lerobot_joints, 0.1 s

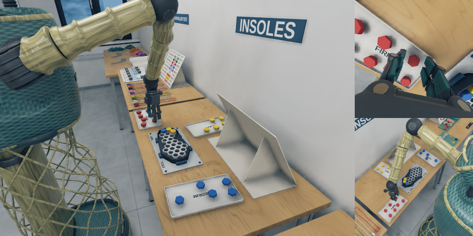R joints 110 2 42 112 97 40 -101, 561 95 53, -1 0 -100, 31 -95 0, 48. Torso joints 807. Base. Camera 329 -1034 641, 28 84 -47, 94 -34 -4
{"j1.pos": 110.3, "j2.pos": 2.4, "j3.pos": 42.1, "j4.pos": 111.7, "j5.pos": 97.1, "j6.pos": 39.9, "j7.pos": -101.4, "grip.pos": 43, "t1.pos": 806.6, "forward.pos": 0.0, "left.pos": 0.0, "turn_left.pos": 0.0}

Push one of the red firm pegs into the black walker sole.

{"j1.pos": 110.1, "j2.pos": 2.2, "j3.pos": 41.9, "j4.pos": 111.8, "j5.pos": 96.6, "j6.pos": 39.7, "j7.pos": -101.0, "grip.pos": 36, "t1.pos": 806.5, "forward.pos": 0.1, "left.pos": 0.0, "turn_left.pos": 0.0}
